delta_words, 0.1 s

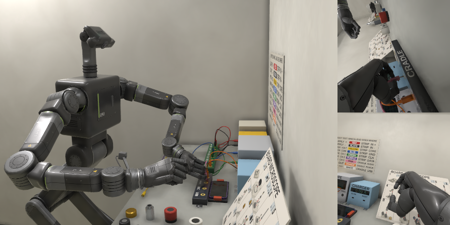R 28 402 909, 73 54 41, 66 -71 -25, 9, tips 17 30 106, 18 64 107, 7 43 74, -10 40 66, -21 39 59. L 136 531 1198, 90 42 -14, 13 5 99, 1, tips 19 -35 105, 19 -57 107, 7 -45 62, -10 -43 56, -22 -42 50. Base. Camera 1339, -1 21 98, 100 5 0

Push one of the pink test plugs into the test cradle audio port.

R right 0 open 1t500500500i500499500m500500500r500500500l500500500 L down 4 close 1t501495498i501506496m500500501r500500500l501501501 B500500500
